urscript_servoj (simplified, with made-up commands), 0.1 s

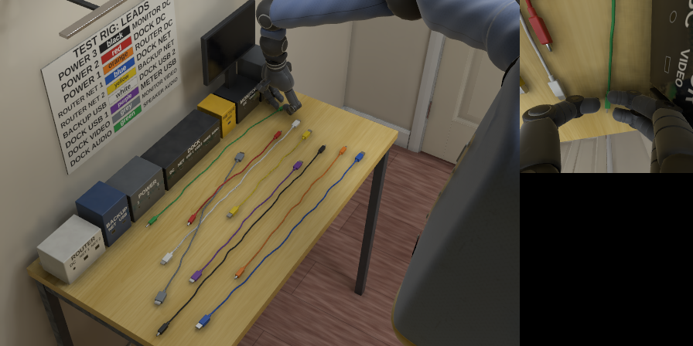R joints 68 42 -97 45 -65 -8 110, 857 -661 16, -2 -19 -98, 96 -26 4, 14, tips 0 -20 158, 15 10 157, -15 21 159. Torso joints 922. Base. Camera -13 810 1370, 39 -61 -69, -84 -55 0
servoj([1.1922, 0.7364, -1.6863, 0.7904, -1.1399, -0.1450, 1.9262])
rq_move(232)
set_thumb([0.000, -0.020, 0.158])
set_index([0.015, 0.010, 0.157])
set_middle([-0.015, 0.021, 0.159])
set_torso([0.922])
set_base([0.000, 0.000, 0.0000])

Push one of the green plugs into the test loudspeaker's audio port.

servoj([1.2002, 0.6761, -1.7053, 0.6841, -1.1781, -0.1102, 1.8813])
rq_move(245)
set_thumb([0.000, -0.014, 0.155])
set_index([0.015, 0.013, 0.158])
set_middle([-0.015, 0.016, 0.158])
set_base([0.000, 0.000, 0.0002])
